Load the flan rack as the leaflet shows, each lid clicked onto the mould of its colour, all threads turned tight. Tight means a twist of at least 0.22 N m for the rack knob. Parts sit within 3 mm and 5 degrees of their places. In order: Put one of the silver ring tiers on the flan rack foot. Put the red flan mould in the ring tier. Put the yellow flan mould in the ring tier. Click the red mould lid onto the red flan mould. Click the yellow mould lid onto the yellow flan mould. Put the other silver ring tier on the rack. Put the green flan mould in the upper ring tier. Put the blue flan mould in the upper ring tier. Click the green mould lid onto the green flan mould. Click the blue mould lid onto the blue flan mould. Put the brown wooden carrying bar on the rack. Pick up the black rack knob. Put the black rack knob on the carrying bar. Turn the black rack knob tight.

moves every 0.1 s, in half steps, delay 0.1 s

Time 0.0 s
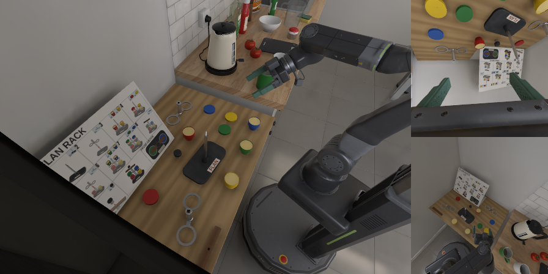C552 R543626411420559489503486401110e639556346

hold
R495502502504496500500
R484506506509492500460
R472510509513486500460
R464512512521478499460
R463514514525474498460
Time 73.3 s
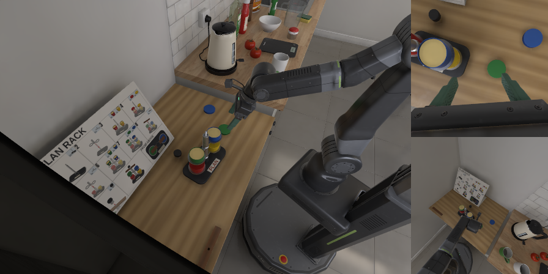C552 R527663402465594507521501598081e615555363

R503580550501518498500
R500564538
R501544527
R500522513
hold
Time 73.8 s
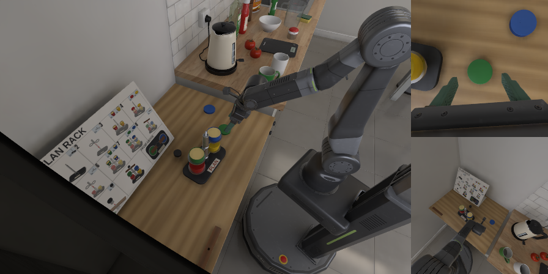C552 R527678411467594510528500596081e601557369

hold
R503498499
hold
hold
R497512501
R492524503
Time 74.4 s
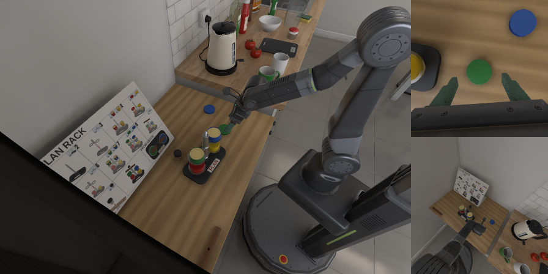C552 R527678411467594510528500596081e600558369

R488532503
R488536503
R490530502
R495522502500502500460
R497514501500502500460
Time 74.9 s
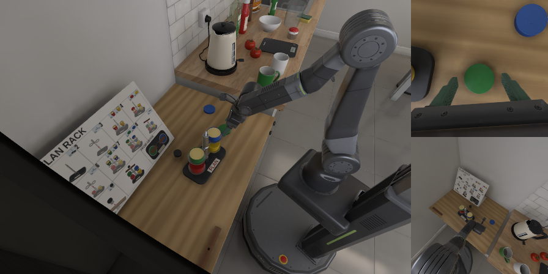C552 R524687412467594510529500596081e591560372

R497506501500500500460
hold
R502500501500500500460
R503500499500500500490
R503498499500500500490
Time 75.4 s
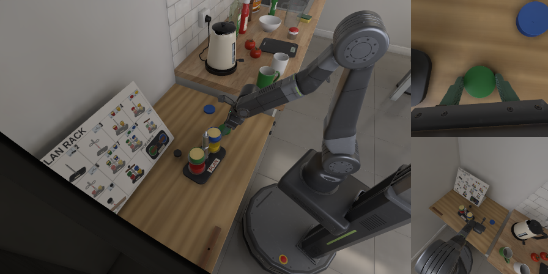C552 R523688412467594510529500596059e590561373

R502498501500500500490
hold
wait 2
R501480498499498502500
R495460497
R476442495500494500500
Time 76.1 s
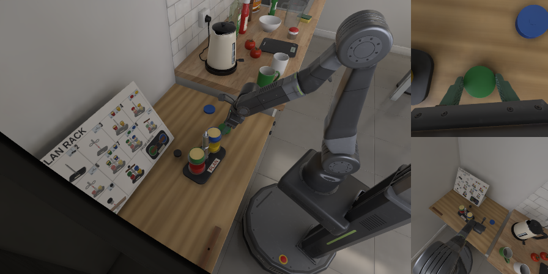C552 R523684412466594509528501596059e593560372

R452434489501488498500
R436436481500486500500
R426442474500484500500
R425448467500484500500
R425450457500482500500
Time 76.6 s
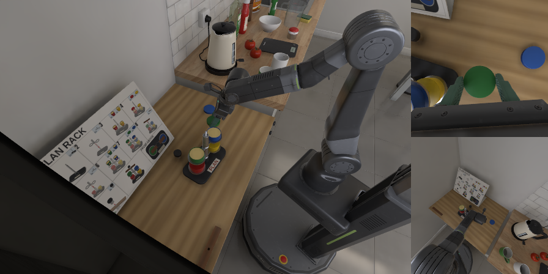C552 R505667406466594505515500599059e593560369

R431452448499480502500
R437454440499480502500
R447454429499480502500
R457456421500482500500
R469460415500482500500
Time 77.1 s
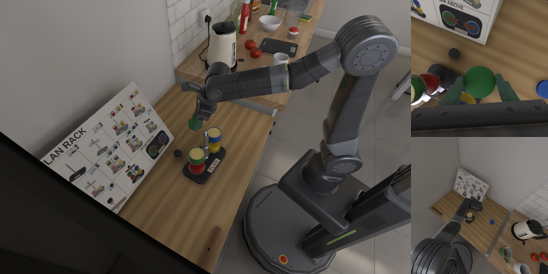C552 R488655388466594499497500600059e589561364

R477464412499480502500
R490468407499482502500
R504474405498484499500
R520488414500486500500
R535500430500488500500
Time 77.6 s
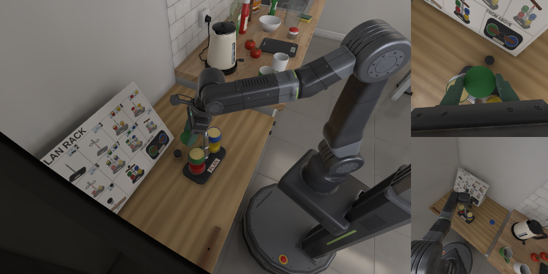C552 R486648363467594494481499598059e592559357

R537508453497492501500
R532512473497494501500
R518508489
hold
hold
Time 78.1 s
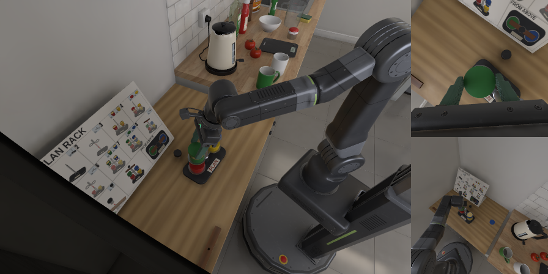C552 R493650356466594492476500597059e597558356

hold
R504510502
R504520502
R502522501
R502516501
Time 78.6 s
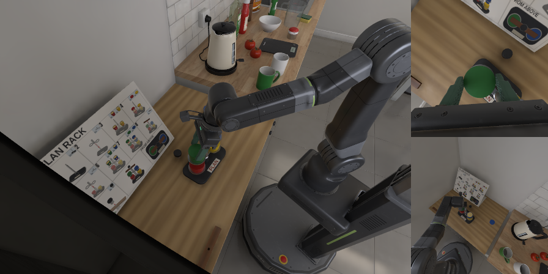C552 R493654356467594492476500597059e596558356

R502514501
R504512502
R502512501
R502514501
hold
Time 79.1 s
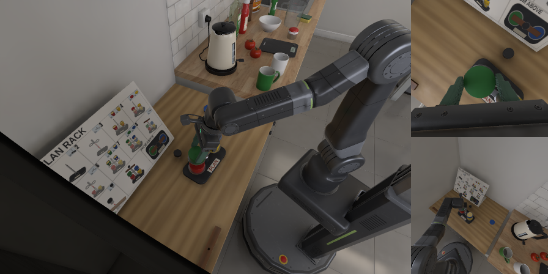C552 R493656356466594492476500597059e595559356

hold
R501504503
R501498503499500497514
hold
R502498501
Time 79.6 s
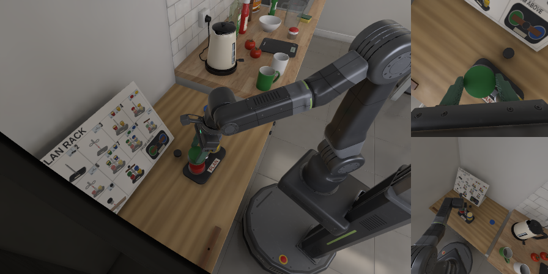C552 R492656356467594491476500597059e595559356

hold
hold
hold
hold
hold
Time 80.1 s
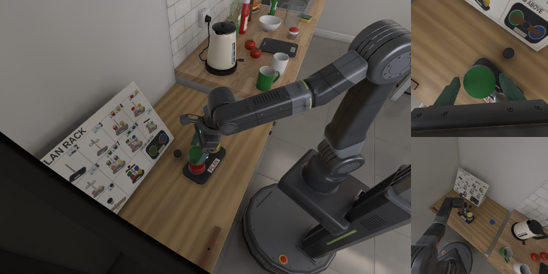C552 R493656356467594492476500597073e595559356

hold
hold
R509480504
R513462510500502500509
R503448532502506501500
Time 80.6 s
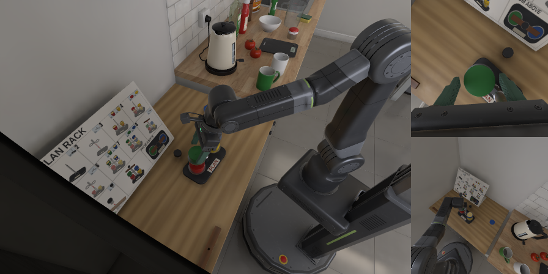C552 R494652357467594492477500597073e597558357

R487448556501510503500
R479462578499514502500
R479480594501516503500
R487498600501520503500
R498510600500522504500
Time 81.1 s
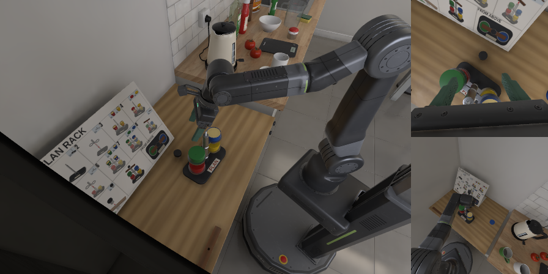C552 R489644379464593497491500600082e596558361

R509518599502524505500
R520526595502524505500
R528532592500524504500
R531538589500526504500
R535542587503526503500
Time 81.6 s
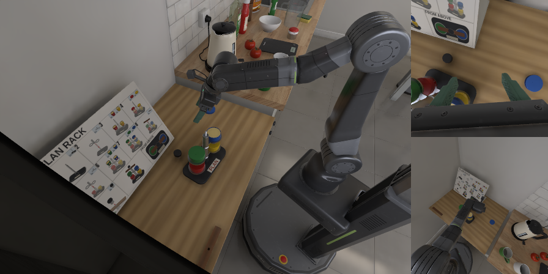C552 R495652405460592506514500599082e594559368

R536544585503524503500
R535546582500524504500
R535548580500522504500
R536550579501520503500
R534552578501520503500
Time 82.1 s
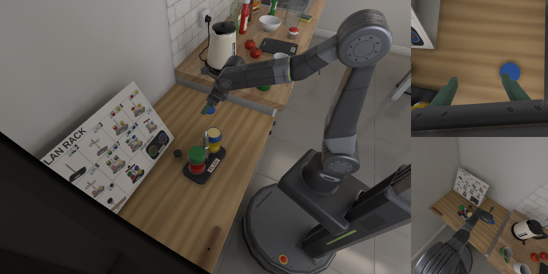C552 R504666428460590515535500594082e591561375

R533550571501516503500
R529546562502510501500
R520536547502506501500
R513524533
R508512515
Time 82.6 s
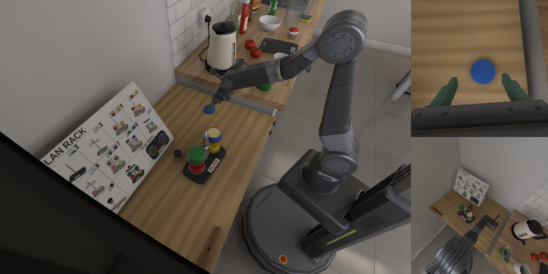C552 R510678443460590519543501590082e586565384

hold
hold
hold
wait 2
R502498496
hold
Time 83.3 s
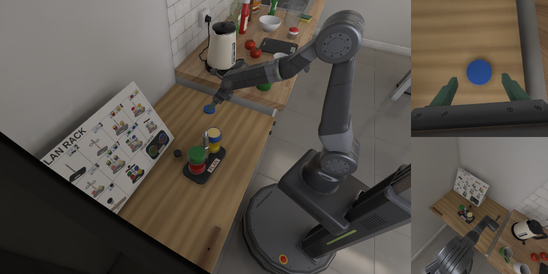C552 R511678444460590519543500590082e585565384

hold
hold
R497510503
R491522505
R489530506
R486532507
